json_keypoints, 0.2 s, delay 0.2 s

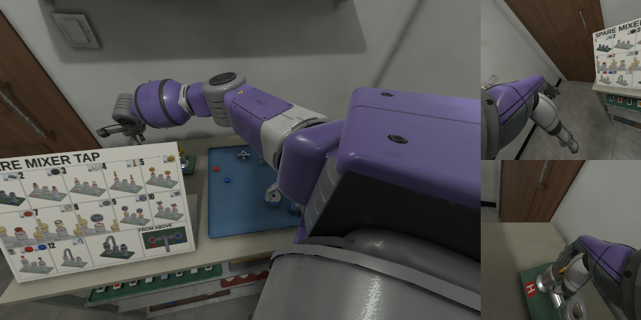R 699 -289 93, 0 0 -100, 96 -27 0, 42, tips 16 18 124, 24 74 126, 6 75 126, -10 43 56. L 401 291 319, 0 0 -100, -100 0 0, 96, tips 15 12 123, 21 -106 124, 4 -106 125, -13 -107 122. Base. Head -60 43. Camera 123 -72 486, 37 -64 -68, -86 -51 0
{"right": {"points": [699.3, -288.8, 213.5, 669.5, -280.6, 93.5, 729.2, -297.3, 93.5], "thumb": [15.6, 17.7, 124.4], "index": [24.0, 74.5, 125.6], "middle": [6.3, 74.9, 125.6], "ring": [-10.3, 43.1, 55.9]}, "left": {"points": [401.3, 291.1, 439.2, 343.4, 290.7, 319.2, 459.4, 290.7, 319.3], "thumb": [15.1, 12.0, 123.1], "index": [21.1, -105.7, 124.2], "middle": [4.0, -106.2, 125.3], "ring": [-12.5, -106.9, 121.5]}, "base": [0.0, 0.0, 0.000], "head": [-1.038, 0.742]}

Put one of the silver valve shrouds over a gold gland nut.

{"right": {"points": [699.2, -288.6, 213.8, 666.5, -279.6, 93.8, 731.9, -297.8, 93.9], "thumb": [15.6, 15.1, 124.5], "index": [24.2, 77.0, 125.6], "middle": [6.3, 77.4, 125.8], "ring": [-10.3, 41.6, 55.9]}, "left": {"points": [401.3, 291.3, 439.4, 343.5, 290.9, 319.3, 459.5, 290.9, 319.5]}, "head": [-1.037, 0.742]}
